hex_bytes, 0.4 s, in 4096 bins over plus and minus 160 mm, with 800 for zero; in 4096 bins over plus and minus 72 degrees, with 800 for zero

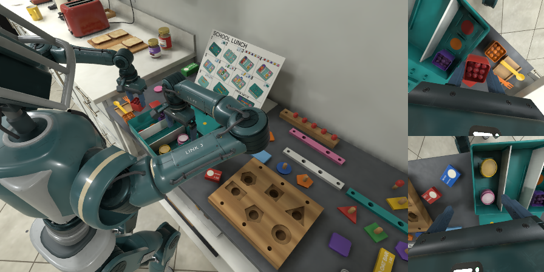R -104 601 571, -1 100 0, -76 0 65, 110. L -315 621 771, 0 100 0, -92 0 39, 46. Base. Camera 730, -3 74 67, 100 3 0

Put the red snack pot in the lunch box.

800800800800800800000AF16268258007FFA879FE800800800
